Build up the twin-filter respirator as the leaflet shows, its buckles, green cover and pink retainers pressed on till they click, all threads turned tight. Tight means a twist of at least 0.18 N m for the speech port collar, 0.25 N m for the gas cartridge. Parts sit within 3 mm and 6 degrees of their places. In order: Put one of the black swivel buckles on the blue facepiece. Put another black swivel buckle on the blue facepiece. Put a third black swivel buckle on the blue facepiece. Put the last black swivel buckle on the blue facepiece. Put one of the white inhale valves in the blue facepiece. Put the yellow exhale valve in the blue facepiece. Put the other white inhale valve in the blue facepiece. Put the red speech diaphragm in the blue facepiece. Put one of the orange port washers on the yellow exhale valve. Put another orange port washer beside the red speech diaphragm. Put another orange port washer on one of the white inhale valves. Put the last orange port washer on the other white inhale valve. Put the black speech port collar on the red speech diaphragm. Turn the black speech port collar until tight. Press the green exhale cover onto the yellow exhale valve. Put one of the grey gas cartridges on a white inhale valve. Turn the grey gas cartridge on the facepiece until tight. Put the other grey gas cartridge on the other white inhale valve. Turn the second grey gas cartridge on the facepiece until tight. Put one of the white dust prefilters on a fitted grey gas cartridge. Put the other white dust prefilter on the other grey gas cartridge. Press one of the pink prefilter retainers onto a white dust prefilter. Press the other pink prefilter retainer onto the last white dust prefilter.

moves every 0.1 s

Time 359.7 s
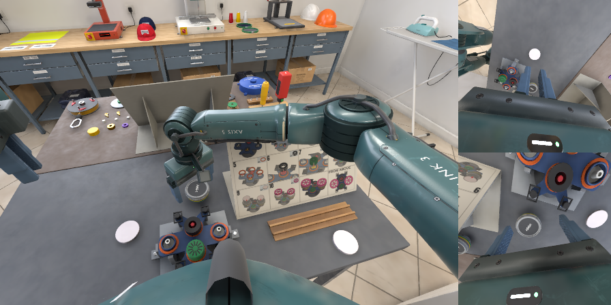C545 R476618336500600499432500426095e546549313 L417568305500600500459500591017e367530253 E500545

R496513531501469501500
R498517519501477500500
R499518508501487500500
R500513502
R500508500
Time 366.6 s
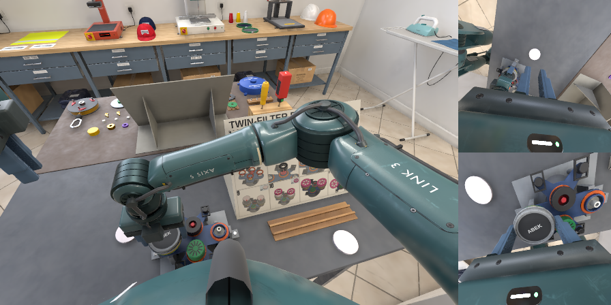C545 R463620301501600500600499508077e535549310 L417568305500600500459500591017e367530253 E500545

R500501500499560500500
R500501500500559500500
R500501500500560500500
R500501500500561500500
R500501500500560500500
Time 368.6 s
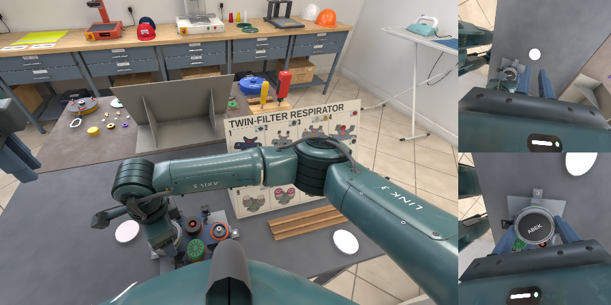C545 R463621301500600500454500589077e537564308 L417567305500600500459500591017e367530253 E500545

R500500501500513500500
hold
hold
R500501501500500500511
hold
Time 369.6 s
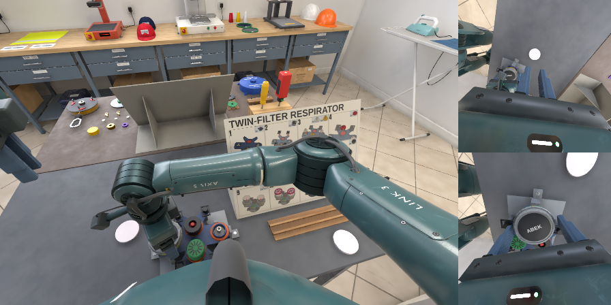C545 R463621301500600500438500578088e537564308 L417567305500600500459500591017e367530253 E500545

R500500500500440501500
R500500500500439500500
R500500499501438500500
R500500500501438500500
R500500500500438500500
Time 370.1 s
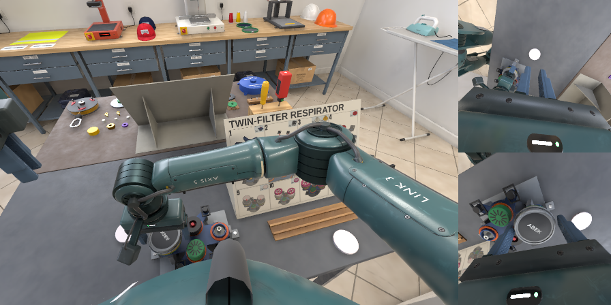C545 R463621301500600500402500479088e537558309 L417567305500600500459500591017e367530253 E500545

R500500500500438500500
R500500500500439501500
R500500500500438501500
R501500500501438500500
R500500500501439500500
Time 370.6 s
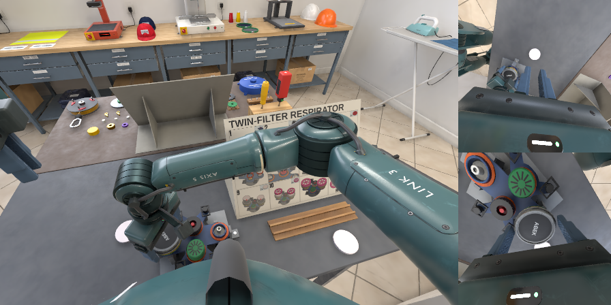C545 R463621301500600500477500403088e536554310 L417567305500600500459500591017e367530253 E500545

R500500500500439500500
R500500500500438500500
R500500500500438501500
R500500500500438501500
R500500500500438500500
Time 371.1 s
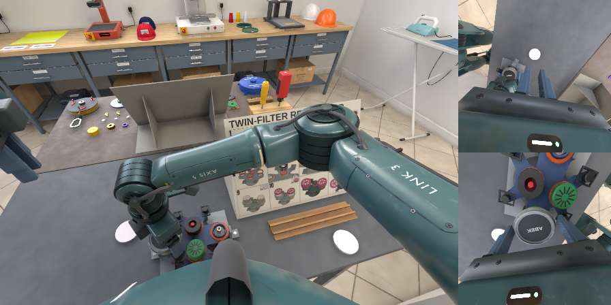C545 R463621301500600500577500436088e536551311 L417567305500600500459500591017e367530253 E500545

R500500500501438500500
R500500500501439500500
R500500500500438500500
R500500500500438500500
R500500500500437500500
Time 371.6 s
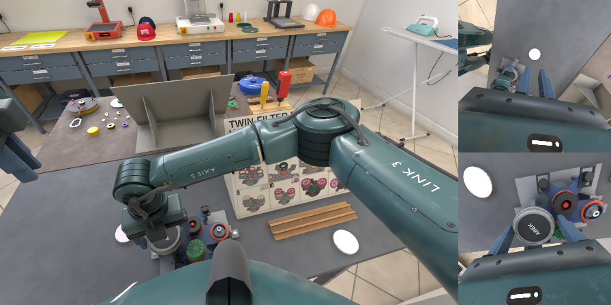C545 R463621301500600500591500542088e535548311 L417567305500600500459500591017e367530253 E500545

R500500500500439500500
R500500500500439500500
R500500500500439501500
R500500500500442501486
R500500500500462500500
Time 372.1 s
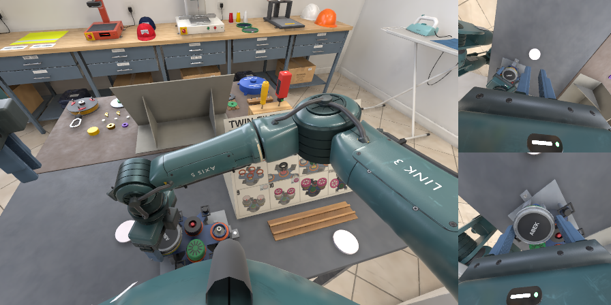C545 R463621301500600500508500600079e535547311 L417567305500600500459500591017e367530253 E500545

R500500500
hold
hold
R500500501501500500496
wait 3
R500501501500525500500
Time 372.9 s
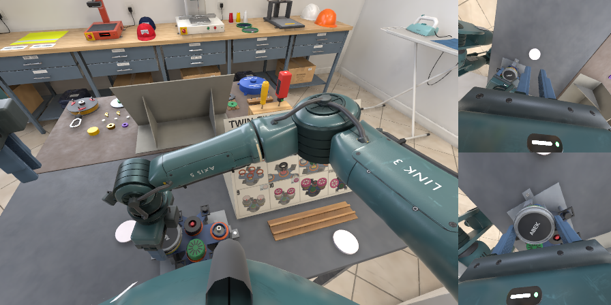C545 R463621301500600500506500600077e534547311 L417567305500600500459500591017e367530253 E500545

R500501501500550500500
R500501501500561500500
R500501501500562499500
R500501501500563499500
R500501501500562500500
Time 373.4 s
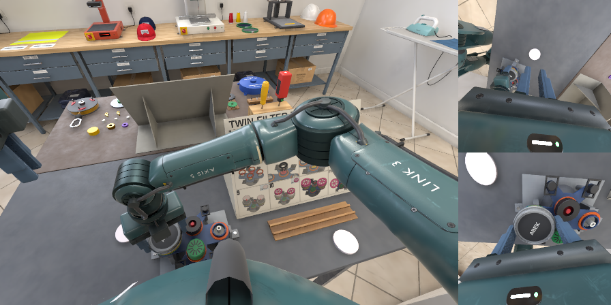C545 R463621301500600500591500541077e535548311 L417567305500600500459500591017e367530253 E500545

R500501501500562500500
R500501501500562499500
R500501501499563499500e501509499
R501501501499562500500
R501501501500562500500
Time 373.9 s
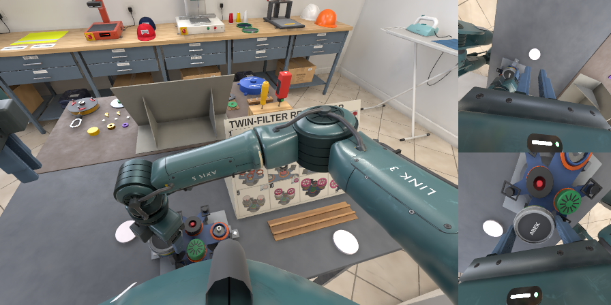C545 R463622301499600500577500436077e536551310 L417568306500600500459500591017e367530253 E500545

R501501501500562499500
R501501501499562499500
R501501501499563499500
R501501501499562499500
R501501500498562499500
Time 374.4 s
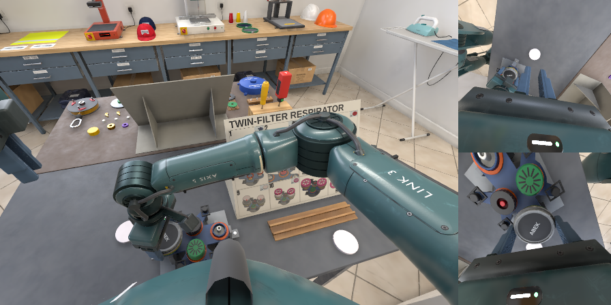C545 R463622302500600501475501403077e536554310 L417568305500600500459500591017e367530253 E500545

R501501500498562500500
R501501500498562500500
R501502500498562500500
R501502500498561501500
R500502500499561501500
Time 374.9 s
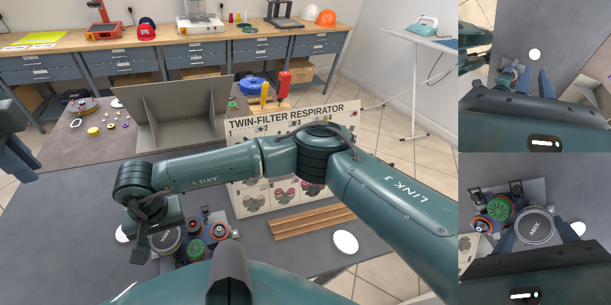C545 R463622302501600501402501480077e536558310 L417568306500600500459500591017e367530253 E500545

R500502500499562501500
R500501500499562501500
R500501500499563501500
R500500500500483499507
hold
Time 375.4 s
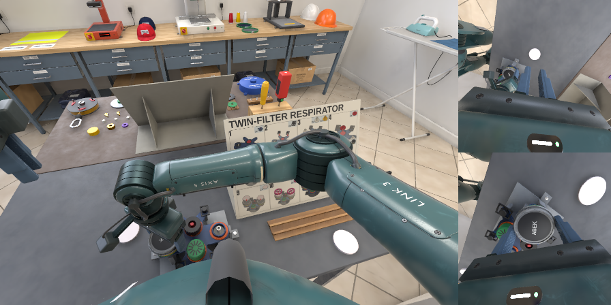C545 R463622301500600500406500535077e537561309 L417567305500600500459500591017e367530253 E500545

hold
R500500500
hold
R500500500500503500506
R500500500500510500500
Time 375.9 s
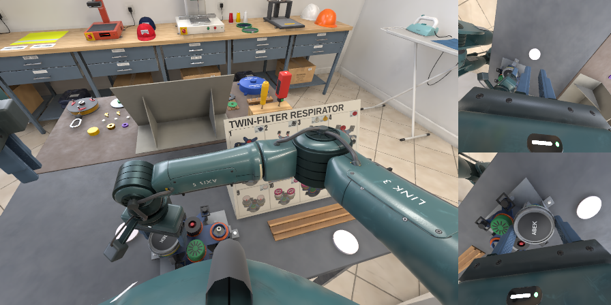C545 R463622301501600500402501522077e536560309 L417568305500600500459500591017e367530253 E500545

R500500500500514500500
R500500500500509500500
hold
hold
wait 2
R500500500500508500500
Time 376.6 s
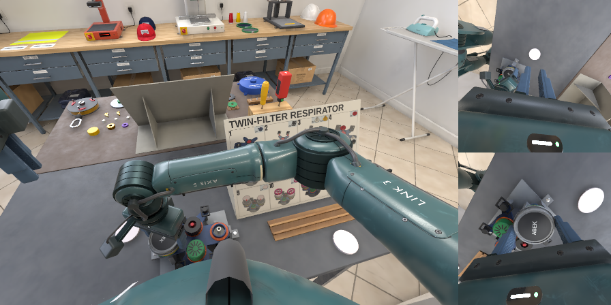C545 R463622301500600500406500533077e537560309 L417568305500600500459500591017e367530253 E500545

R500500500500515500500
R500500500500511500500
hold
R500500500500501499500
hold
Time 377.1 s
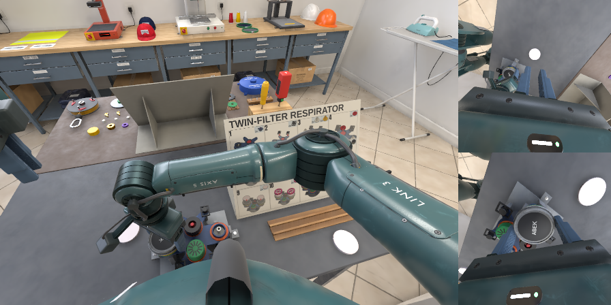C545 R463622301501600500411501545077e537561309 L417568305500600500459500591017e367530253 E500545

hold
R500500500500503500500
R500500500500505500500
hold
R500500499499503500500
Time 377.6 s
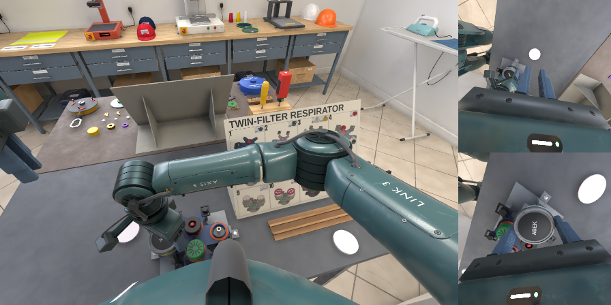C545 R463622301501600501412500548077e537561309 L417568305500600500459500591017e367530252 E500545

hold
hold
R500500499500501500511
hold
R500500500
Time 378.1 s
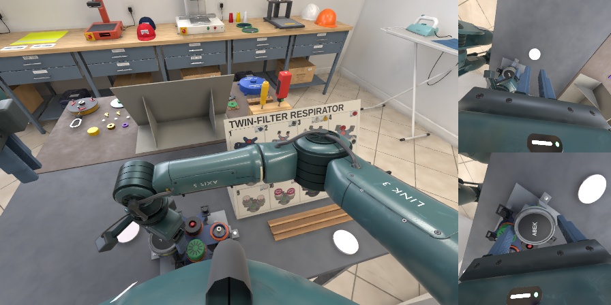C545 R463622301500600500413500549088e537561309 L417568305500600500459500591017e367530253 E500545

hold
hold
hold
R500488500 L500500500500500500540
R503475500500499500500 L500500500500500500540
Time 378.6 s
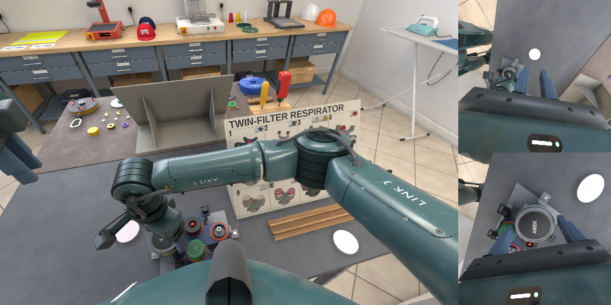C545 R463619301500600500413500550088e537561309 L417568305500600500459500591027e367530253 E500545

R515466501500491500500 L500500500500500500540
R529465502500483500500 L500500500500500500540
R543468503500479500500 L501500500500500500540
R552473503500478500500 L501500500500500500540
R556477504500479500500 L500500500500500500536
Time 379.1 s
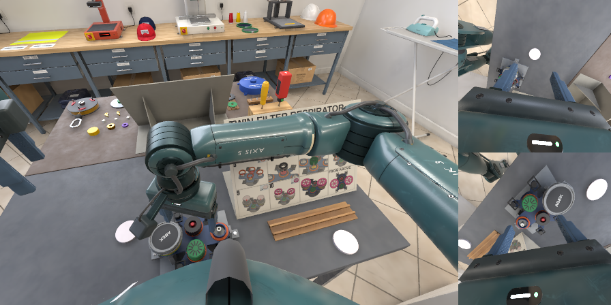C545 R482602302500600500402500520088e553551313 L417568305500600500459500591072e367530253 E500545

R556479504500480500500
R557480503500480500500
R557481503500480500500
R557481504500479500500
R557481504499478499500
